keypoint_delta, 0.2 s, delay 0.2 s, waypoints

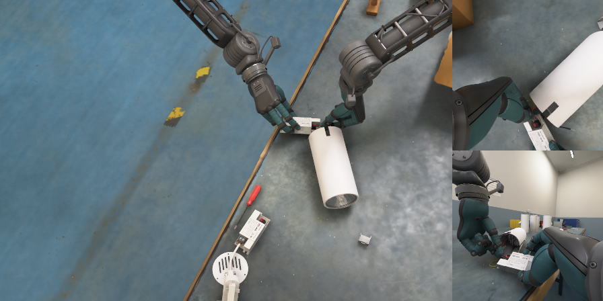R 64 1325 820, 59 69 -41, -7 -47 -88, 34, tips 16 23 124, 24 72 125, 6 71 125, -10 43 56. L 146 1320 804, -69 73 -2, -73 -69 6, 0, tips 15 -42 125, 17 -51 126, 6 -44 69, -10 -41 61. Base. Camera 1352, -7 87 49, 100 8 0

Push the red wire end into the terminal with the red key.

R500502500499493487501506514t501530490i498481495m500485494r500499500 L503503498496495504495496504t500493497i501508497m500500500r500499499 B500500500
